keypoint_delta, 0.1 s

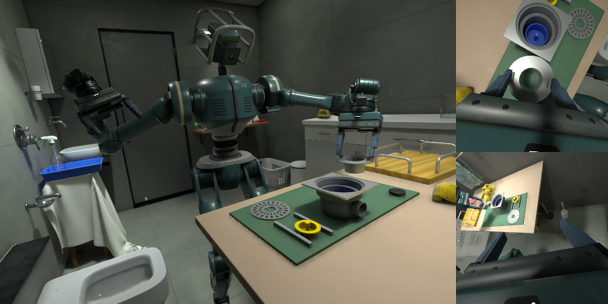R -301 17 611, 67 62 -39, -67 30 -68, 110. L 369 178 658, -32 90 -31, -69 0 72, 78. Base. Camera 322, -2 20 98, 99 10 0

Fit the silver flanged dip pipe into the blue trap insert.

R500500500 L467479478507500475517500504 B500500500
